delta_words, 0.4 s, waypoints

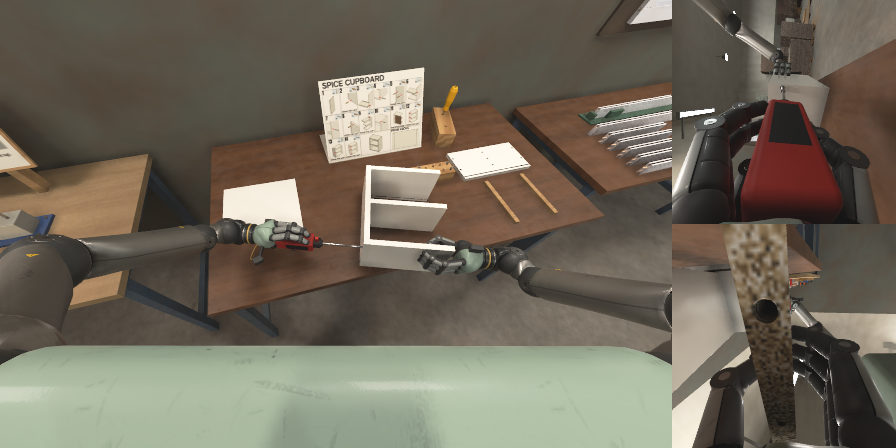R 252 623 303, -99 0 11, -11 1 -99, 9, tips 0 -14 144, 23 13 145, 0 13 146, -23 13 146. L -87 623 344, 99 2 -11, -2 100 0, 35, tips 0 26 145, 23 -25 146, 0 -26 146, -23 12 137. Base. Head 0 57. Camera 737, 0 84 54, 100 0 0

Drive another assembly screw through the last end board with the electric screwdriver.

R left 6 down 2 away 2 tipnear 2 cw 1 close 9t500535477i500480491m500479491r500478490 L right 13 up 2 near 2 tipaway 0 close 15t500460478i500524493m500526493r500500500 B500500500
